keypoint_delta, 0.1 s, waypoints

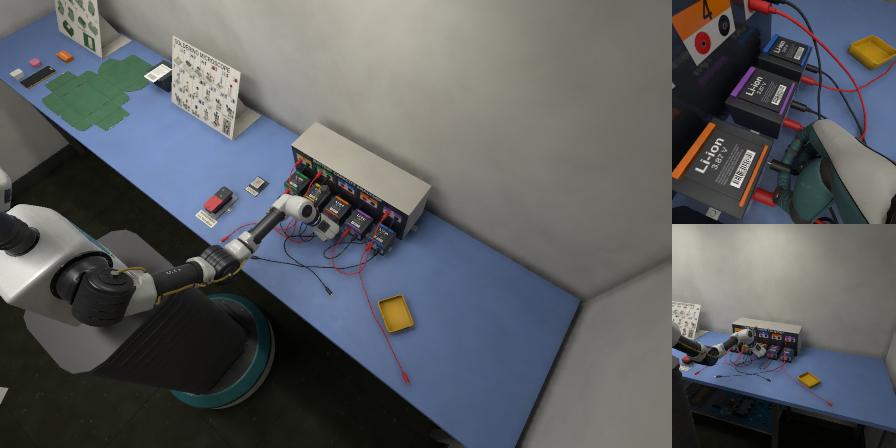R -48 1183 647, 3 88 47, 76 29 -59, 1, tips 16 35 105, 19 56 108, 7 45 62, -10 44 56, -22 42 51. Base. Camera 1207, -2 87 49, 100 3 0

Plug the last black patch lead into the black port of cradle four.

R505495511496499502503502497t503518489i505478482m500499501r500500499l501498501 B500500500
